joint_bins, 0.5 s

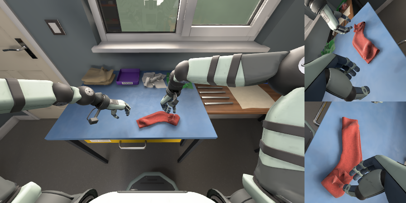R joints 137 15 47 101 46 -37 -65, 447 -99 890, -24 -45 -86, 41 76 -51, 20, tips 12 23 104, 18 56 105, 3 56 105, -11 56 102. L joints 157 34 12 125 1 -21 -72, 423 155 888, 1 -1 -100, -43 90 -1, 36, tips 13 -15 104, 18 -64 105, 3 -63 105, -11 -64 102. Torso joints 598. Base. Head 0 49. Camera 132 1 1329, 66 0 -75, 0 -100 0

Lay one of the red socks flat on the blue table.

133 169 129 160 111 155 128 96 128 124 128 128 132 128 128 131 128 128 133 128 128 128 128 128 128 128 128 112 128 128 128 128 128 128 128 128 128 128 128 128 128 128 128 128 128 128
